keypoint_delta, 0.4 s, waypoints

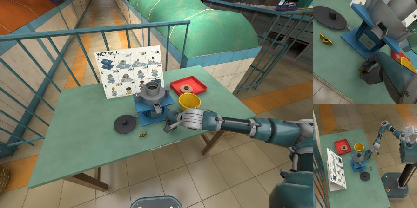R 80 550 333, 0 100 -1, -43 1 90, 7, tips 16 35 124, 24 56 125, 6 59 125, -10 40 58, -21 40 53. Base. Head -3 47. Camera 568, 0 74 67, 100 0 0

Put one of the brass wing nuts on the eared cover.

R499423512496499507503499493t500509497i500497499m500494498r499502498l500502498 B500500500 E500500
